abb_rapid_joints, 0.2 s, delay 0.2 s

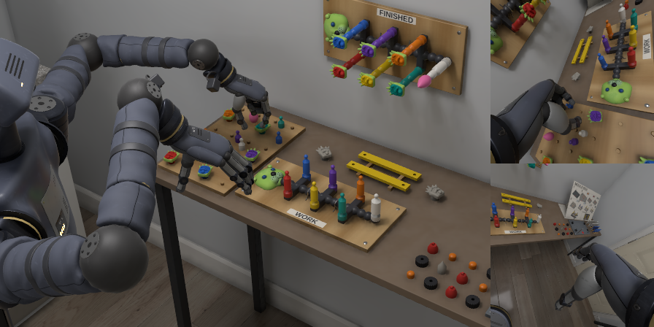R joints 125 36 -81 117 92 -97 81, 433 -88 324, 0 0 -100, 100 0 0, 96, tips 15 -12 123, 21 106 124, 4 106 125, -13 107 122, -28 104 102. L joints 80 83 -76 107 74 -61 28, 524 427 110, 0 0 -100, -100 0 0, 16, tips 15 -25 124, 16 -69 125, 7 -43 74, -10 -40 66, -21 -39 60. Torso joints 586. Base. Camera 485 -1261 1205, 1 81 -58, 100 -5 -7
T_ROB_R: MoveAbsJ [124.6,36.1,-81.4,117.0,91.6,-97.3,80.9], vmax, fine, tool0;
T_ROB_R: g_MoveTo 96.0;
T_ROB_R: Set_thumb [14.9,-12.0,123.1];
T_ROB_R: Set_index [21.1,105.6,124.2];
T_ROB_R: Set_middle [3.9,106.3,125.3];
T_ROB_R: Set_ring [-12.6,106.7,121.6];
T_ROB_R: Set_little [-28.2,104.4,102.2];
T_ROB_L: MoveAbsJ [80.4,83.1,-76.2,107.4,73.7,-60.8,28.0], vmax, fine, tool0;
T_ROB_L: g_MoveTo 15.5;
T_ROB_L: Set_thumb [14.9,-25.4,124.1];
T_ROB_L: Set_index [15.6,-68.6,125.1];
T_ROB_L: Set_middle [6.6,-43.3,73.5];
T_ROB_L: Set_ring [-9.6,-40.2,65.7];
T_ROB_L: Set_little [-21.2,-39.5,59.5];
Set_torso [585.7];
Set_base [0.0,0.0,0.0];

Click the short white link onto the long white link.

T_ROB_R: MoveAbsJ [124.5,36.1,-81.4,117.0,91.5,-97.3,80.9], vmax, fine, tool0;
T_ROB_L: MoveAbsJ [76.5,90.5,-78.0,108.6,76.3,-53.8,22.7], vmax, fine, tool0;
T_ROB_L: g_MoveTo 15.4;
T_ROB_L: Set_thumb [14.7,-25.8,124.2];
T_ROB_L: Set_index [15.5,-68.3,125.1];
T_ROB_L: Set_middle [6.6,-43.4,73.7];
T_ROB_L: Set_ring [-9.6,-40.3,65.4];
T_ROB_L: Set_little [-21.3,-39.5,59.4];
